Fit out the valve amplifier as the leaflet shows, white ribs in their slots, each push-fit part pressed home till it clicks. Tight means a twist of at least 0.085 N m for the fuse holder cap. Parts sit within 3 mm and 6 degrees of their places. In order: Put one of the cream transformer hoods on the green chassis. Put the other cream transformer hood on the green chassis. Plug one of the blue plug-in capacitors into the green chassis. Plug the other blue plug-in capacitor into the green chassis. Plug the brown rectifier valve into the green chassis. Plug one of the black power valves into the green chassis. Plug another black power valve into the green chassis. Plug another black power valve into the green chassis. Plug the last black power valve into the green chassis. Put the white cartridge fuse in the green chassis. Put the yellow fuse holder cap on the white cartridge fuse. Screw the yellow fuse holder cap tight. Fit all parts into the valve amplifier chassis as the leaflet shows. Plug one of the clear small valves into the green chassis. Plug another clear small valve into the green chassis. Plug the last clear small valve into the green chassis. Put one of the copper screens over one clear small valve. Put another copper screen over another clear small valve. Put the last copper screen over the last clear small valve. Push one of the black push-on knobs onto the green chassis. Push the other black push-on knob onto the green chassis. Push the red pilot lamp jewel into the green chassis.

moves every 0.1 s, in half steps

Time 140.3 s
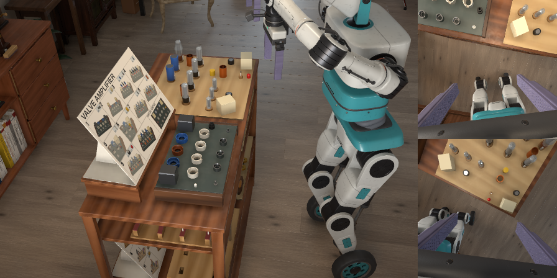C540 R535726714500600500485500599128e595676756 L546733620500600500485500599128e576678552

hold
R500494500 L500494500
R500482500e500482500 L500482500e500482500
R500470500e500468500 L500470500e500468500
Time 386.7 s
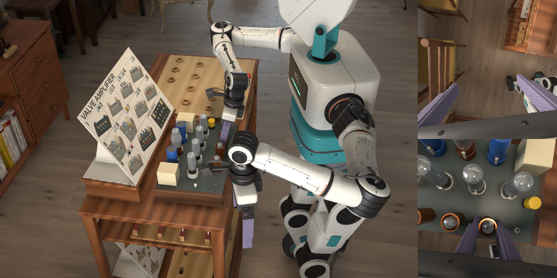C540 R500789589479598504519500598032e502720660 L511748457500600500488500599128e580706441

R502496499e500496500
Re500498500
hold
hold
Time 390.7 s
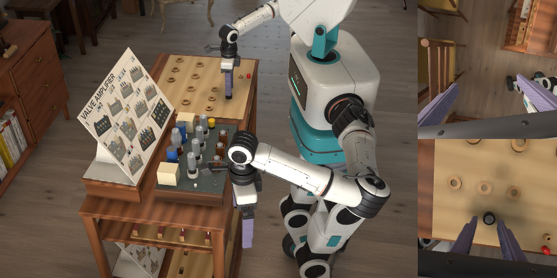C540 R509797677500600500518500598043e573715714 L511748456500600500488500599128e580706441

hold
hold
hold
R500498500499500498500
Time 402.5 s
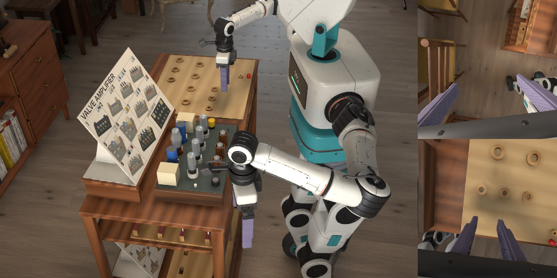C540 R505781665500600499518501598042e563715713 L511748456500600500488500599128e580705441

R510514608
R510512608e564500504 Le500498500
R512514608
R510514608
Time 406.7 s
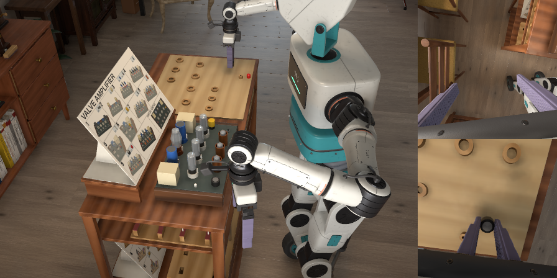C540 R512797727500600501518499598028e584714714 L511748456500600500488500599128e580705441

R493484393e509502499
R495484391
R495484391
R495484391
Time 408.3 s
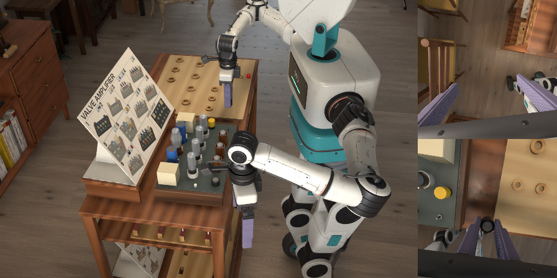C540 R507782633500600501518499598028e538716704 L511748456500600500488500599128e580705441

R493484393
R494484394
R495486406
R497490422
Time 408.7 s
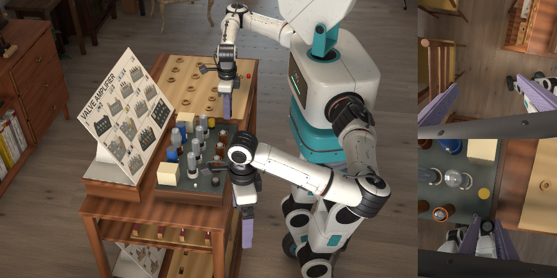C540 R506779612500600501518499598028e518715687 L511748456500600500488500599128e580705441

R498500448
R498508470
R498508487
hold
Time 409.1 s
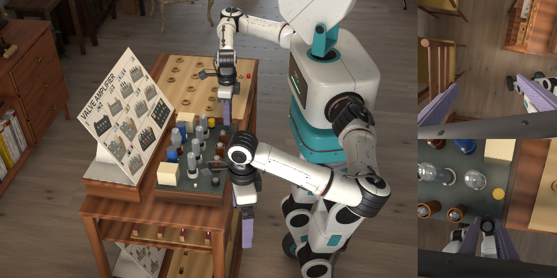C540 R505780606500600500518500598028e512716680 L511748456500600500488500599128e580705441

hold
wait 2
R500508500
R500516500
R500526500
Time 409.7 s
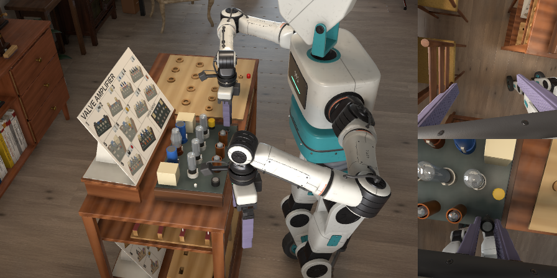C540 R505782606500600500518500598028e512717680 L511748456500600500488500599128e580705441

R500530500
R500532500
R500530500
R500526500
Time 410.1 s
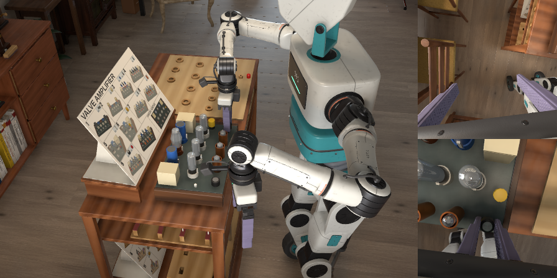C540 R505788606500600500518500598028e513720680 L511748456500600500488500599128e580705441

R500522500
R500522500
R500522500e500502500
R500526500
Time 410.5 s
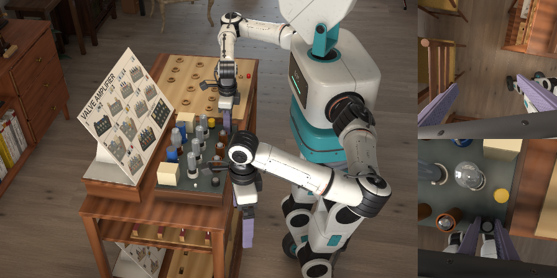C540 R505791606499600500518500598028e513721680 L511748456500600500488500599128e580705441

R500532500
R500534500
hold
hold
R500520500
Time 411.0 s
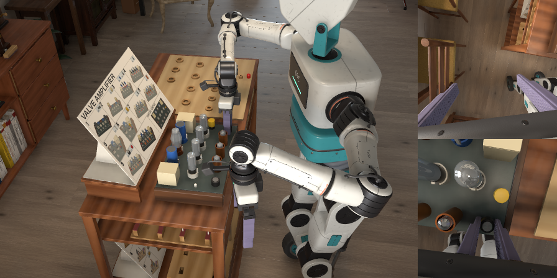C540 R505792606499600500518500598028e513721680 L511748456500600500488500599128e580705441

R500508500
R499502498
R499498498
hold
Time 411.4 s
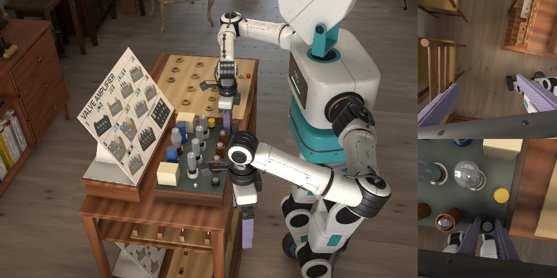C540 R505792606500600500518500598028e513721680 L511748456500600500488500599128e580705441

hold
R499498498499502498511
R499500498
R499500498500500500500
hold
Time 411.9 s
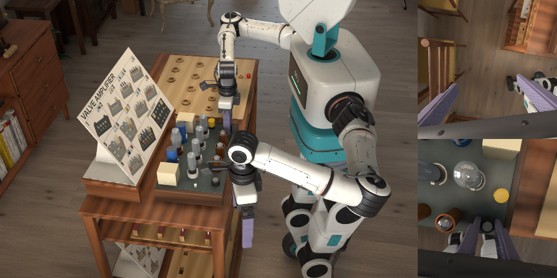C540 R505792606500600500519500598029e513721680 L511748456500600500488500599128e580705441

R500502500
hold
hold
hold
R500480500
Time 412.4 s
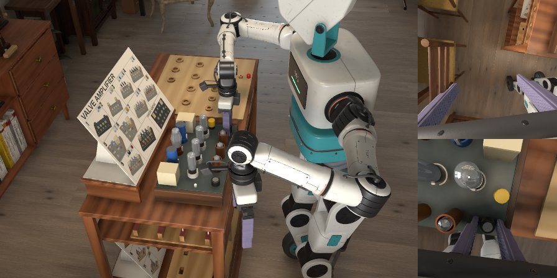C540 R505792606500600500518500598039e513721680 L511748456500600500488500599128e580705441

R501458504
R501440516
R501436533
R500450559
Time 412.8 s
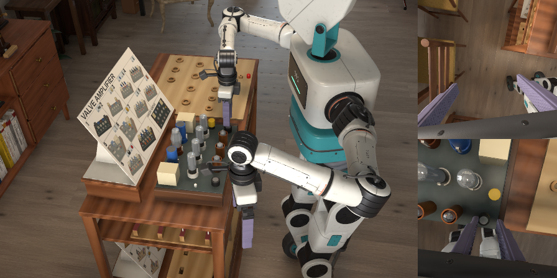C540 R505782608500600500518500598039e515716684 L511748456500600500488500599128e580705441

R501468582501500502500
R503488598
R502504604501500502491
R502516604501500502500
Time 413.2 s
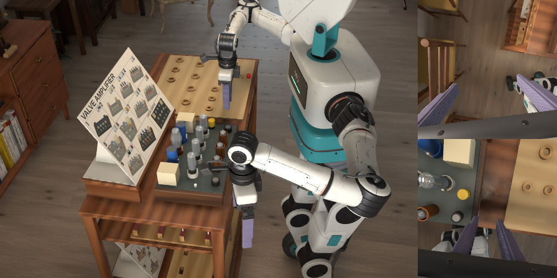C540 R506777629498600500518501598039e532715700 L511748456500600500488500599128e580705441

R504520604502500503500
R509522604502500503500
R513522603502500503500
R518520602
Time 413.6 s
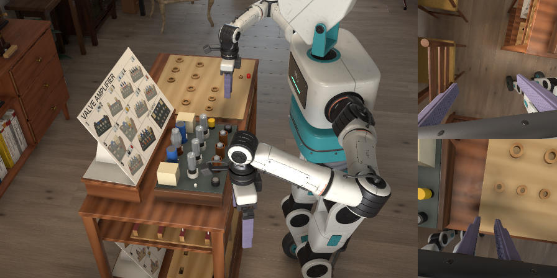C540 R508781652496600500518501598030e556716711 L511748456500600500488500599128e580705441

R519520601502500503500
R525522599e608496512
R530522599502500503500e606498504
R534520598e601498495
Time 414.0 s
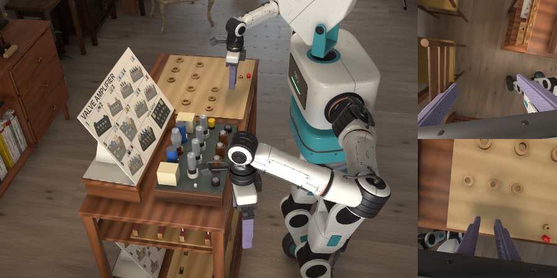C540 R512785671494600501518501598030e580715714 L511748456500600500488500599128e580705441

R538520596502500503500e597494489
R542522595e593494484
R545520593501500502500
R547520592501500502500
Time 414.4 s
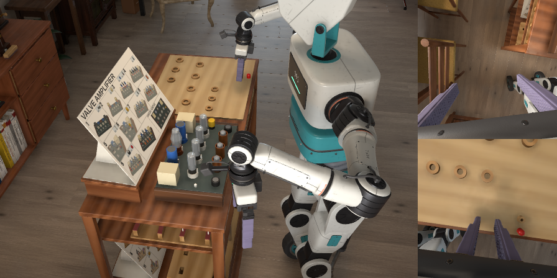C540 R522790694492600501518501598030e600713710 L511748456500600500488500599128e580705441

R543518590502500503500
R538518579e548500481
R532516563e536504485
R520518542
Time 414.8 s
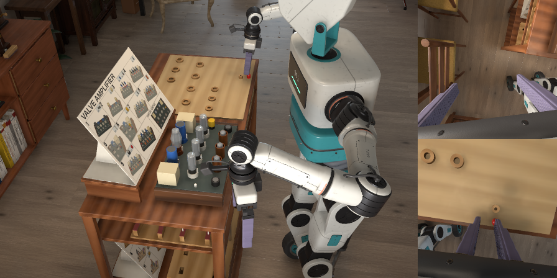C540 R530794711490599501518501598030e610713706 L511748456500600500488500599128e580705441

R512518524
R504510509501500502500
hold
hold
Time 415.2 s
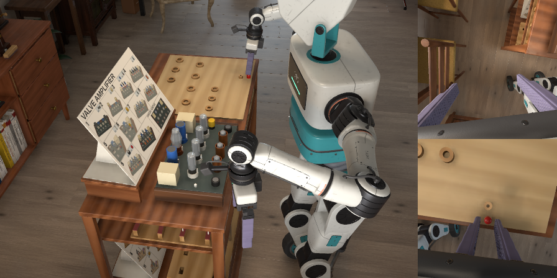C540 R532797714490599502518500598030e612713705 L511748456500600500488500599128e580705441

hold
hold
hold
R500518503
R501536504
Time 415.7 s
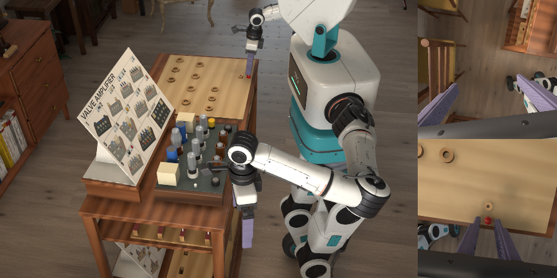C540 R532798714490599502518500598030e611713706 L511748456500600500488500599128e580705441

R500536503
R500526500
R500514500
hold
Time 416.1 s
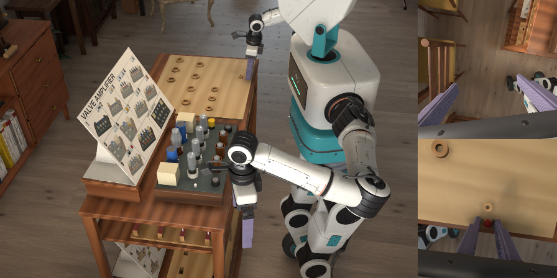C540 R532804715490599502518500598030e610713706 L511748456500600500488500599128e580705441

hold
R500500500500500500470
hold
hold
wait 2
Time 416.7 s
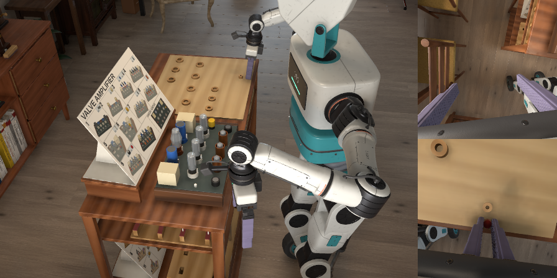C540 R532804715490599502518500598017e610713707 L511748456500600500488500599128e580705441

hold
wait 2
R498478497
R495458489e509504496
R487444468500498500500
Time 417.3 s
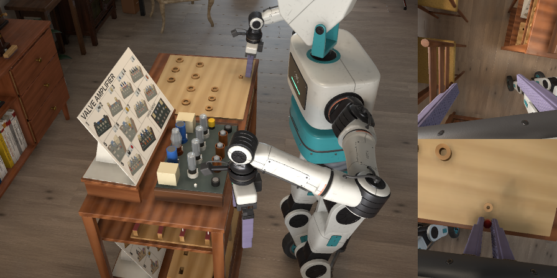C540 R531800714489599502518500598017e611713706 L511748456500600500488500599128e580705441

R474438445500496500500
R465444425499494498500
R459456414499492498500
R458466408499492498500
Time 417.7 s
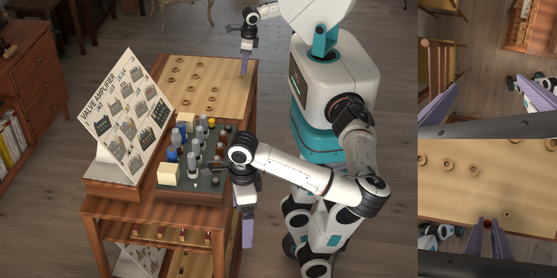C540 R525789701490599502515500599017e605712709 L511748456500600500488500599128e580705441

R456470406500492500500e431510524
R455472404498492501500e423516522
R455474404498492501500
R455474404498492501500
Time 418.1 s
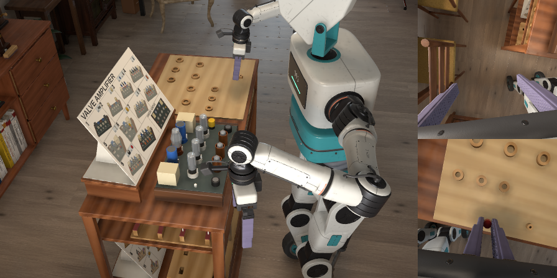C540 R516782681490599501509500600017e588714713 L511748456500600500488500599128e580705441

R455474404500492500500
R457474403499492498500
R460474404497490500500
R460472404498490501500
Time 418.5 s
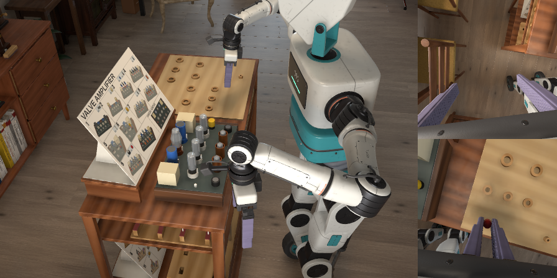C540 R507776660490600501503499600017e562715713 L511748456500600500488500599128e580705441

R461472403498492501500
R463474401498492501500
R465474400498490501500
R467472401500490500500e397484436
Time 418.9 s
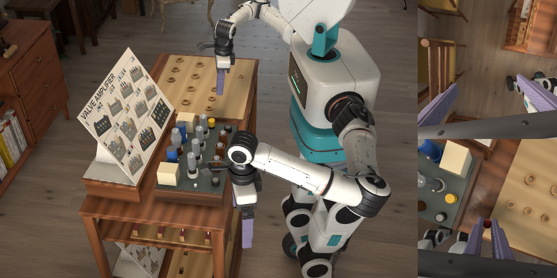C540 R497770636490599500495500600017e536715703 L511748456500600500488500599128e580705441

R469472400500490500500
R469472400498492501500
R471472399498492501500
R473472399498490501500
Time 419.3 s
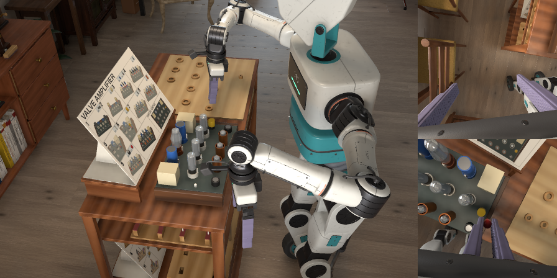C540 R491763614490600500489499599017e517710686 L511748456500600500488500599128e580705441

R475472398498490501500
R475472398498492501500
R478472398498492501500e458476408
R481474399498490501500e466474406
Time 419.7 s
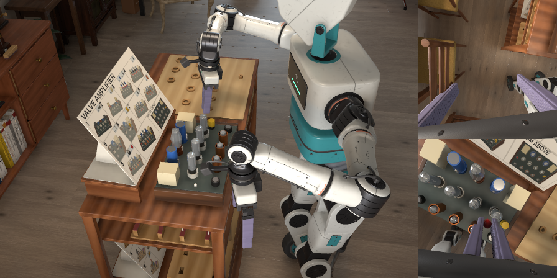C540 R485757592490600499482500598017e505706665 L511748456500600500488500599128e580705441

R481474399498490501500e474478406
R481472399498492501500e480480402
R481472396498492501500e488478399
R483474395498492501500e496480400
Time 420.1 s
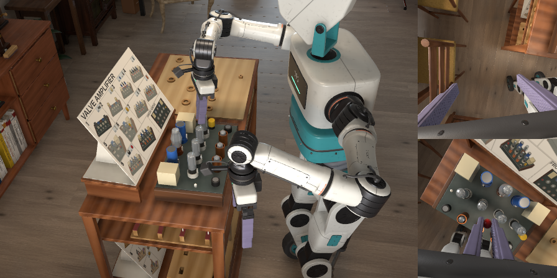C540 R481751570491600498476500597017e500701643 L511748456500600500488500599128e580705441

R482478398498492501500e503482400
R482496401498492501500
R481518403500492503500
R483548417500492503500
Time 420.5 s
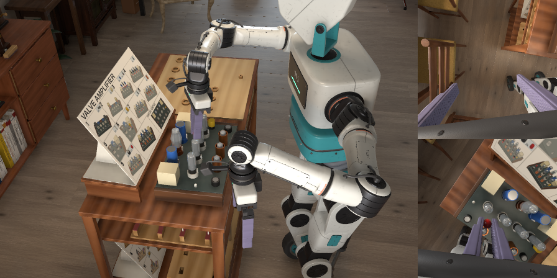C540 R478750548491600498470499595017e502699620 L511748456500600500488500599128e580705441

R487574433
R490594454497496502500
R492600471e499546481
R494592485
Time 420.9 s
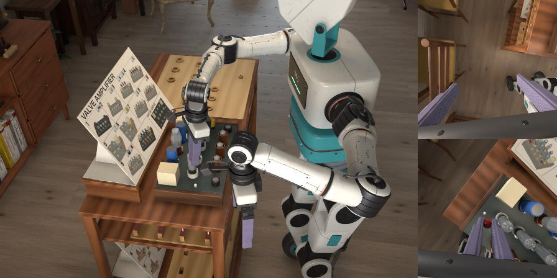C540 R476769537490599497467500594017e504708610 L511748456500600500488500599128e580705441

R499576491
R500554497
R500536500
R498516501
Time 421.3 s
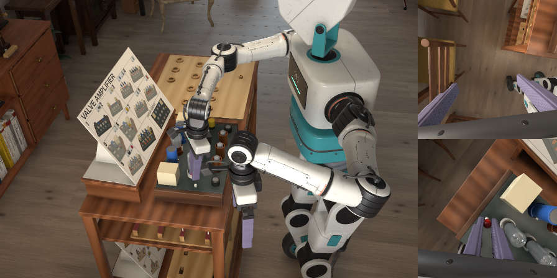C540 R475782536490599496467500594017e503715610 L511748456500600500488500599128e580705441

R500504500
hold
hold
R500508500
R502518499
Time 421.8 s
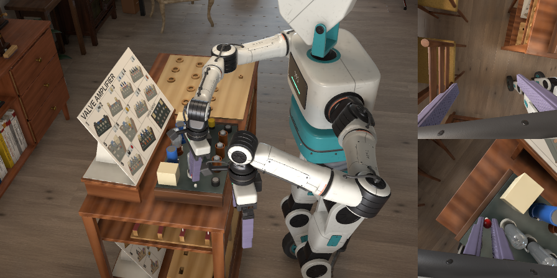C540 R475783536490599496467500594017e503716610 L511748456500600500488500599128e580705441

R502528499
R500536500
R500536500
R500532500
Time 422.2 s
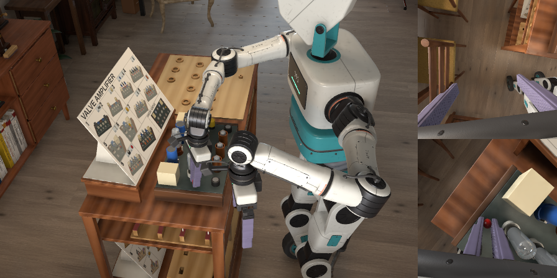C540 R476789536490599497467500594017e503720610 L511748456500600500488500599128e580705441

R499526498
R500524500
R497526500
R497532500
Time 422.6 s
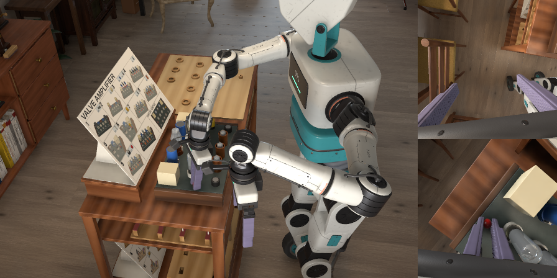C540 R476792536489599496467500594017e504721610 L511748457500600500488500599128e580705441

R497534500500500497500
hold
hold
R497522500
R497510500
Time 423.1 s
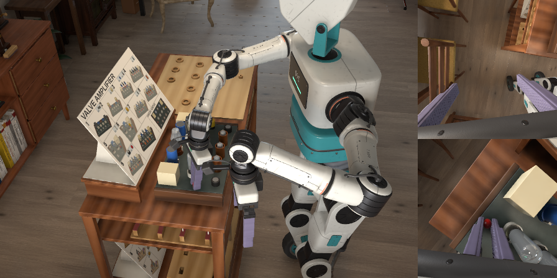C540 R476792536489599496467500594017e504721610 L511748457500600500488500599128e580705441

R497504500e500492503
R497498500
hold
hold
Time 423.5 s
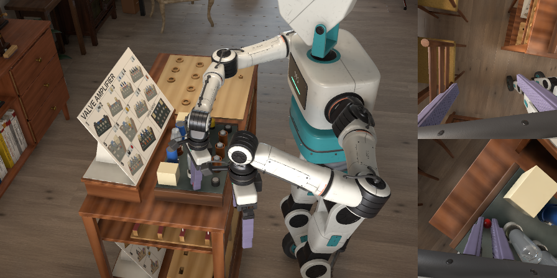C540 R476792536490599497467500594017e504720610 L511748456500600500488500599128e580705441

R497500500500500500511
hold
R497502500
hold
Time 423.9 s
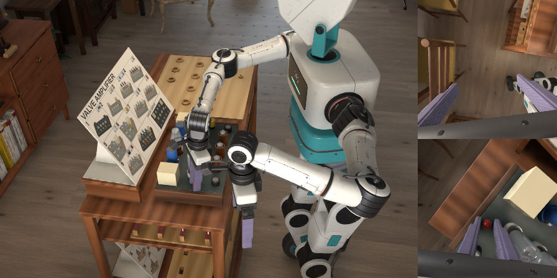C540 R475792536490599497467500594028e504720610 L511748456500600500488500599128e580705441

hold
hold
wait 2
R500478500
R503454500
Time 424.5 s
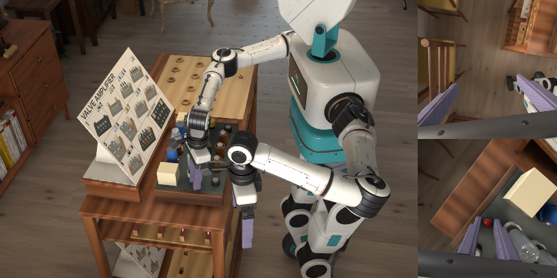C540 R475789535490599496467500594028e504719610 L511748456500600500488500599128e580705441

R512430506
R524416513
R539412521
R555418530500500500540e491454540
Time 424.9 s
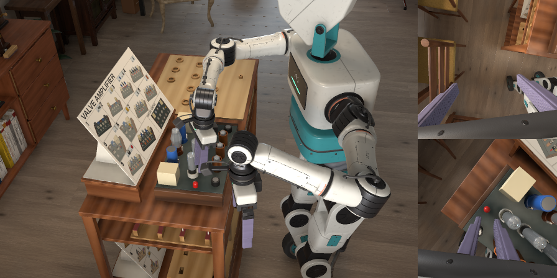C540 R482771539490599496467500594028e502711614 L511748456500600500488500599128e580705441

R570430537502500499540e493458539
R577440541502500499540e495466538
R581448543500500497540e496472539
R583454542500500497540
